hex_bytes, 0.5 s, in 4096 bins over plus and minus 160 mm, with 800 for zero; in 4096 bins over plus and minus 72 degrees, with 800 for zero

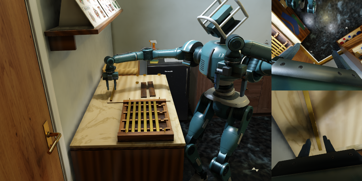R -206 634 1543, 0 100 0, 100 0 -2, 42. L 395 408 919, 1 100 0, 62 0 -79, 110. Base. Camera 708, -2 39 92, 100 4 0

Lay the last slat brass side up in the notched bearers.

9CC7FE86D800800800C07800800800800800800000800800800
